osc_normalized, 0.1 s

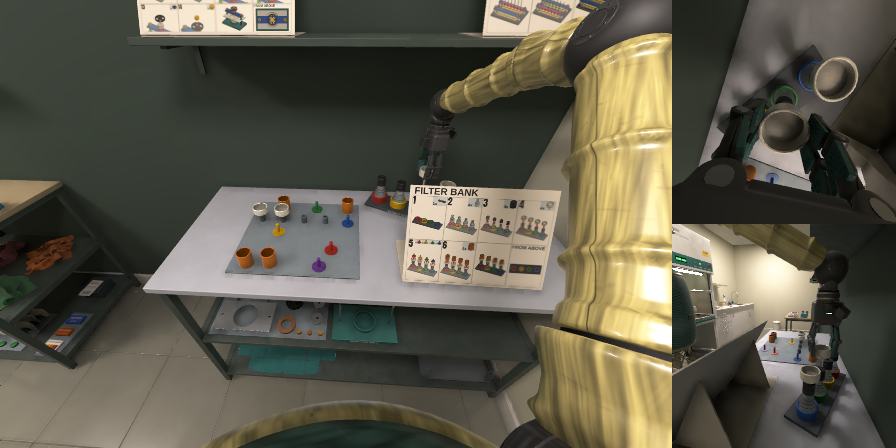R 872 -539 201, 0 0 -100, -99 11 0, 54. Base. Head -13 40. Camera 133 -20 644, 75 -17 -64, -22 -98 0

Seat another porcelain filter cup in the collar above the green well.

[-0.005, 0.000, -0.014, 0.000, 0.000, 0.000, 0.13, 0.000, 0.000, 0.000, 0.000, 0.000]
